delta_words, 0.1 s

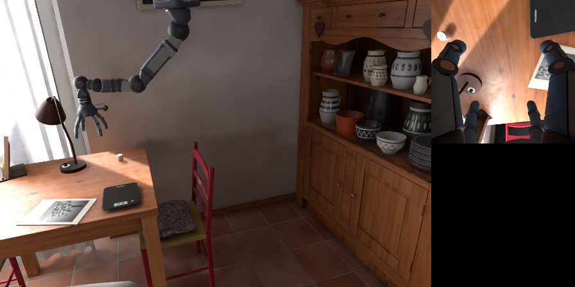R -676 498 1540, 0 100 0, -63 0 -78, 150, tips 0 -84 147, 83 0 147, 0 83 147, -83 0 147. Base. Camera 788, -2 37 93, 100 6 0

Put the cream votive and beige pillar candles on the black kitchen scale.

R left 2 up 2 away 17 cw 13 tipleft 1 close 16t500510500i490500500m500490500r510500500 B500500500
